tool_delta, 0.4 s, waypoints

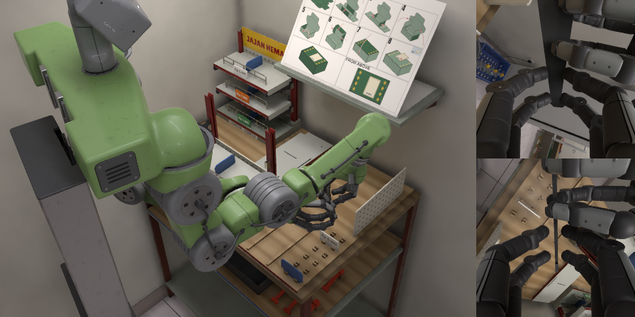R 185 991 1012, -34 93 11, -94 -35 3, 14, tips 18 -15 146, 18 15 147, -18 15 147, -18 -15 146. L 175 998 946, 93 36 -2, 36 -93 5, 14, tips 18 15 145, 18 -15 146, -18 -12 145, -18 12 145. Base. Camera 2062, -4 64 77, 100 6 0

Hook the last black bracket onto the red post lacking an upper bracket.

R500500500500500500486t500510500i500491500m500489500r500509500 L500500500500500500487t500476487i500536478m500527486r500471484 B500500500
